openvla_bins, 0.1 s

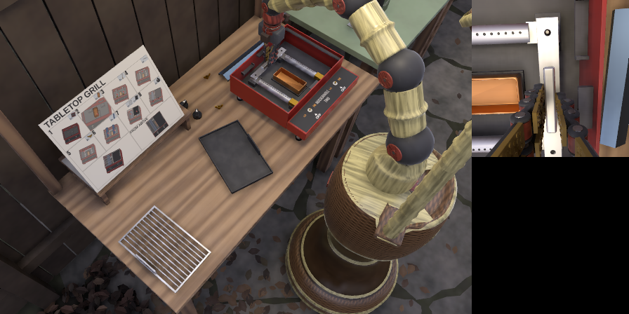R 134 -393 1723, 1 50 87, -76 -56 33, 13. Base. Camera 2218, 0 -50 -87

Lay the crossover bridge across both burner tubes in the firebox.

128 130 131 128 128 128 2 128 128 128
